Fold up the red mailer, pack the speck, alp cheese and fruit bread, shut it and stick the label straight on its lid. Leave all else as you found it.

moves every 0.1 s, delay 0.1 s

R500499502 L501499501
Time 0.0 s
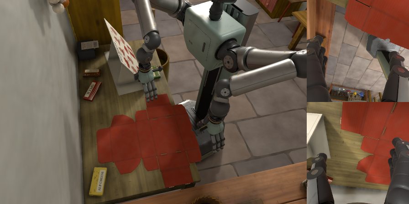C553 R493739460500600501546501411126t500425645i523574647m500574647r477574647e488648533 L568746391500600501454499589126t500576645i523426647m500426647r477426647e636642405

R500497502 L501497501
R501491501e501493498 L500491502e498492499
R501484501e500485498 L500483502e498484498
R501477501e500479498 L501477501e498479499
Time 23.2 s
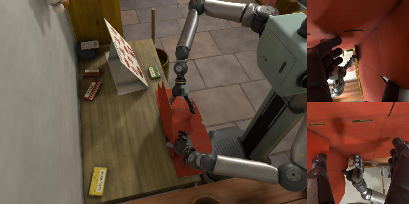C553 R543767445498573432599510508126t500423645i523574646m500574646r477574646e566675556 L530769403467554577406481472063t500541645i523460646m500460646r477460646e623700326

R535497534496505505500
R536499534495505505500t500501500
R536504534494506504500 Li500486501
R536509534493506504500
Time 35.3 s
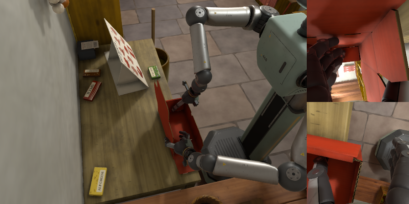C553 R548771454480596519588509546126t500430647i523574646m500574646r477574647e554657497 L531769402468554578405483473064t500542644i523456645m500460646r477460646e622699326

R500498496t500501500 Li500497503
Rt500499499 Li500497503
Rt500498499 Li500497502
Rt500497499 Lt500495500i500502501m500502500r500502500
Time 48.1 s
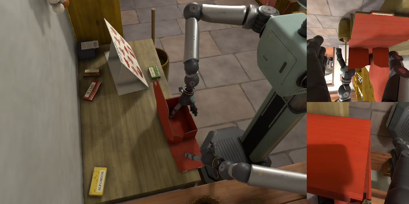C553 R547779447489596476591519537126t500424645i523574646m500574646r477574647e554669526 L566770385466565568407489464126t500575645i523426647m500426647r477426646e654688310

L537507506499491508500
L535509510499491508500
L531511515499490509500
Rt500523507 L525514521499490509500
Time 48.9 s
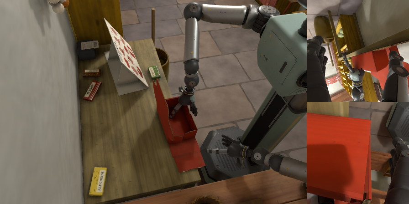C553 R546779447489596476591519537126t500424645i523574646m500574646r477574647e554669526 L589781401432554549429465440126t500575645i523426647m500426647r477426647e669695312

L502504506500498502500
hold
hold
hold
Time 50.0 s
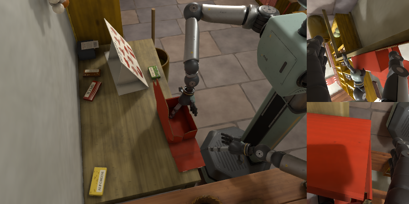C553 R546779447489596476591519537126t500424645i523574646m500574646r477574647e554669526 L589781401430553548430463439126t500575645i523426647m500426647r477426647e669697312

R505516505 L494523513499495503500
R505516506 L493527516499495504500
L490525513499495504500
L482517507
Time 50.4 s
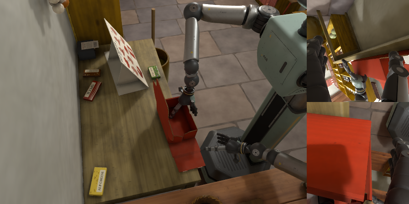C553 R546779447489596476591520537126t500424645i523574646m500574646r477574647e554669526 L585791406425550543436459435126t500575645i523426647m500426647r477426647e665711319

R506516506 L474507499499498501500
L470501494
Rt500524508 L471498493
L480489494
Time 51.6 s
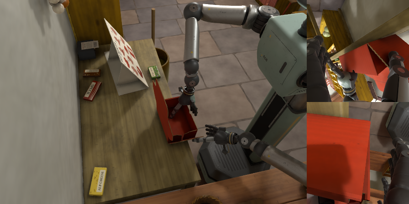C553 R547779447489596476591519537126t500423645i523574646m500574646r477574647e554669527 L568772414424550542436459434126t500576645i523426647m500426647r477426647e656709318

L492483505494508492500t500502499
R505516505 L493482497490510490500
L495481492488511490500
L495482491488510489500
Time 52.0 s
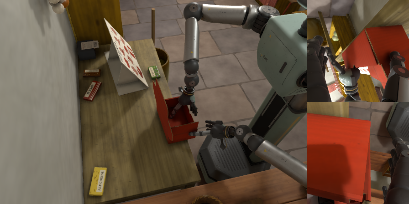C553 R547779447489596476591519537126t500423645i523574646m500574646r477574647e554669526 L566765412438566544423461450126t500577644i523426647m500426647r477426647e649700315

L494484493487510488500t500499500
L494487496486509488500
L493489499486509488500e452481512
L492492502486509489500e449482517
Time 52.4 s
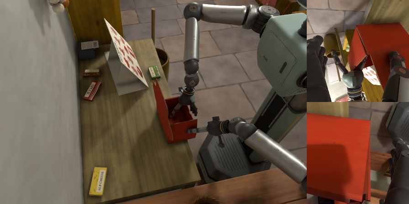C553 R547779447489596476591519537126t500423645i523574646m500574646r477574647e554669526 L564760410454580537413465466126t500575645i523426647m500426647r477426647e633691317

L492494503486509489500t500501500
L492497503485509488500
L492499504485508488500
L493502505484508488500e450476534
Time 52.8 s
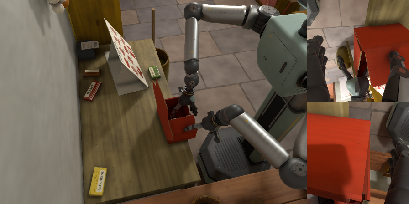C553 R547779447489596476591519537126t500423645i523574646m500574646r477574647e554669526 L562758410470592524405474483126t500575645i523426647m500426647r477426647e613684327

L493504506484507488500e451467538
L492507506484506489500t500501500e455467543
L493511507483506489500e457467549
L495518508482506491500e460472555
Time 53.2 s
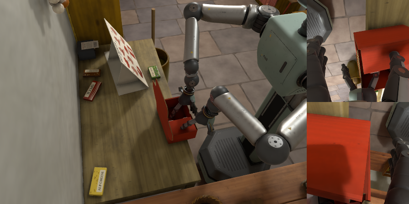C553 R547779447489596476591519537126t500423645i523574646m500574646r477574647e554669526 L560761412485599503401485497126t500577644i523426647m500426647r477426647e594670344

L496523507482505493500e466479559
L498528504482503495500e471485563
L500529500483500497500t500497502e478493558
L500519498490500499500t500496502e489499536
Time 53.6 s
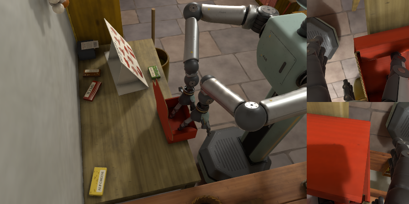C553 R547779447490596476591519538126t500423645i523574646m500574646r477574647e554668526 L559771413490597477401491504126t500579644i523426647m500426647r477426647e582663370

L501509498496500499500t500495502
Lt500495502
Lt500495502
hold
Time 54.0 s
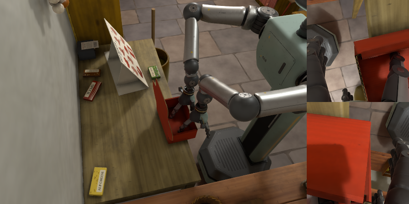C553 R547779447489596476591519538126t500423644i523574646m500574646r477574647e554669527 L559773413490596474401491505126t500577645i523426647m500426647r477426647e581664373

Lt500495502
L501501498
L502505495e501498496
L503507491e501496497
L503503487e502491495
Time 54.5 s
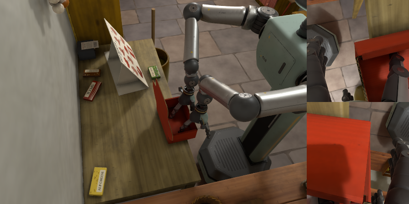C553 R547779447489596476591519538126t500423644i523574646m500574646r477574647e554669527 L559774412490596474400491505126t500575645i523426647m500426647r477426647e581663372

L503498485e503491492
R505516506 L504497483t500496501
R504516508 L504495480
R504516510 L504493478
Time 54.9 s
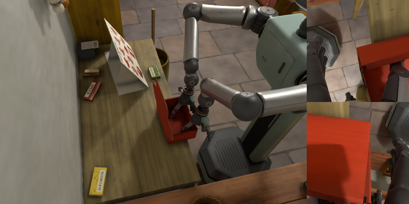C553 R547779447490596475590519538126t500423644i523574646m500574646r477574647e554669527 L560774409491596475401492508126t500577644i523426647m500426647r477426647e583660369

R504516510 L503494480t500494502
R504516510 L502499486
L501504488t500494503
L501507489t500493503
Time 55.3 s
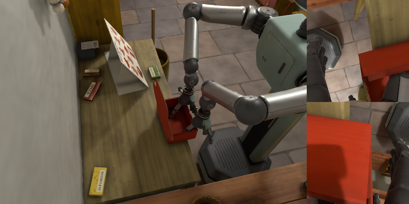C553 R547779447490596475590519540126t500423644i523574646m500574646r477574647e554669527 L561773405491596475401493509126t500578644i523426647m500426647r477426647e584659366

L500508491
R503516508t500525508 L497503500t500491504
R504516507 L494497508500494499500t500490504
R504516506 L492493516t500491504
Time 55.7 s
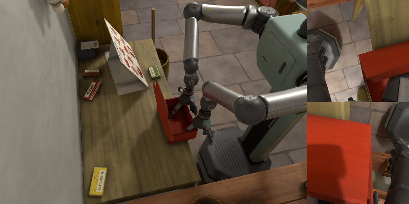C553 R547779447490597476590519540126t500422644i523574646m500574646r477574647e554669527 L561774406489596474401491508126t500576645i523426647m500426647r477426647e583660369

R504516505t500526508 L492492518
L495494512t500502500
Lt500505498
Lt500506498
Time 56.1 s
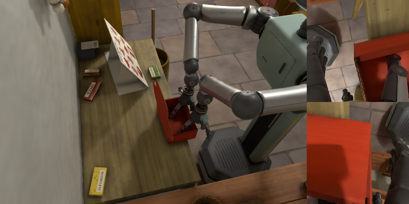C553 R547779447490596475590519539126t500423644i523574646m500574646r477574647e554669527 L559771411491596474400492504126t500571647i523426647m500426647r477426647e582660373

Lt500504498
hold
hold
L498487499504497500500
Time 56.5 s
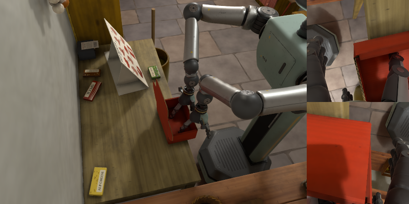C553 R547779447490596475590519538126t500423644i523574646m500574646r477574647e554669527 L559771411491596475400492504126t500575645i523426647m500426647r477426647e582660373

L496469498510493499500
L496461494512492498500
L497465489511493498500e518480466
L499480488507495499500
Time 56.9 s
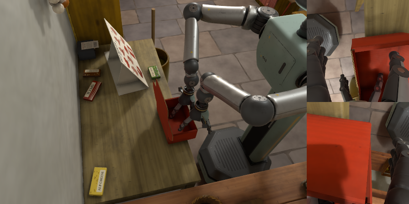C553 R547779447490596475590519538126t500423644i523574646m500574646r477574647e554669527 L557757409495599488400494492126t500576645i523426647m500426647r477426647e588651359

R504516507 L502499490
L503511494
L502515496
L503516497
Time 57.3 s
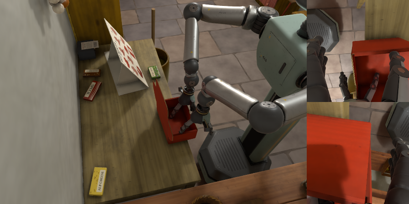C553 R547779447490596475590519538126t500423644i523574646m500574646r477574647e554669527 L558758406494599491401493491126t500578644i523426647m500426647r477426647e590652355

L504519496
L503518495t500495502
Lt500491504
Lt500489505
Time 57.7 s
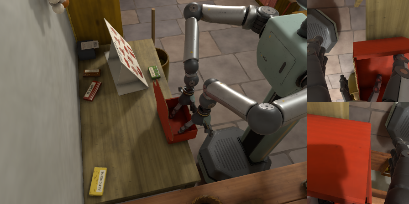C553 R547779447490596475590519539126t500423644i523574646m500574646r477574647e554669527 L558762407492599491401492493126t500583641i523426647m500426647r477426647e589655355

Lt500488506
Lt500487506
R501506507506499492500 L499502497500498497500t500486507
R496492507508497492500 L494499501499500497500t500485507
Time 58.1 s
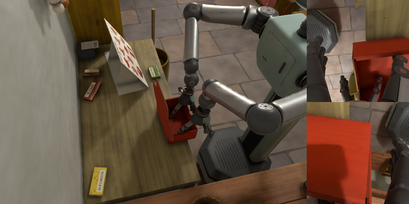C553 R546779447491597476590519540126t500424645i523574646m500574646r477574647e554669527 L558762407493599491401492494126t500580643i523426647m500426647r477426647e589655355

R491484510510495494500 L491499502499503497500t500486506
R489480516510493498500t500518504 L490500501498507498500
R486481521511491501500t500507501 L491502499498509499500t500495501
R484484523512490503500t500487496 L491506497498511500500t500505498
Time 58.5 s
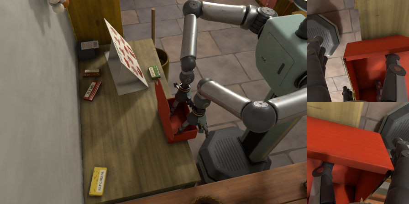C553 R540771455494599491584510554111t500446651i523574646m500574646r477574647e554660524 L553763407494599488400495506122t500566649i523426647m500426647r477426647e587654359

R479488520513491504500t500480494 L488510492498511500500t500508497
R475490516514492505500t500481494 L484513487498510500500t500509497
R474493508511495505500e499490474 L480510487499508500500
R473496500506498503500e499496478 L475505489500505501500
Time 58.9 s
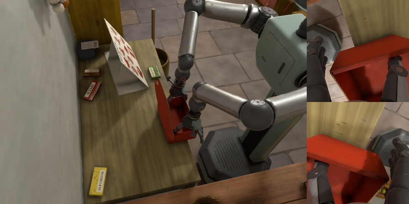C553 R530767461488599506578506563126t500427646i523574646m500574646r477574647e554654516 L546767403493599487402496519126t500575646i523426647m500426647r477426647e586656360

R475499497502501501500e499502484 L473501492500503501500t500501499
R476499496 L473499493
R476499495500502500500 L473499493500501500500
R476499495500502500500 L472499492500502500500
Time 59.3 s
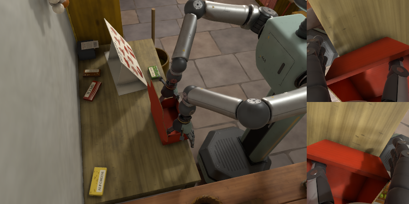C553 R519767459488599508579505561126t500425645i523574646m500574646r477574647e554655510 L533768399492599487403495522126t500575645i523426647m500426647r477426647e585658364

R489494496 L485493497e497496510
R506485497 L504485504
R513485499 L512485507
hold
